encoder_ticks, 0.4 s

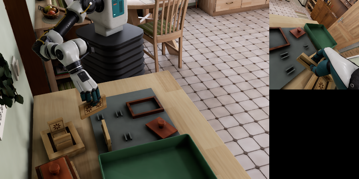R joints 20 66 98 64 -76 7, 483 -522 991, -5 0 -100, 100 1 -5, 7, tips 17 40 122, 22 63 124, 4 62 122, -10 40 66, -21 39 59. Torso joints 327. Base. Camera 1314 -1026 1679, -62 55 -56, 69 72 -5
2273,2799,3163,2779,1182,2125,7,17,40,122,22,63,124,4,62,122,-10,40,66,-21,39,59,327,0,0,2048

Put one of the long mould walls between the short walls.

2347,2684,3165,2471,1018,2414,0,17,50,119,22,58,122,4,58,120,-10,40,66,-21,39,60,327,0,0,2048
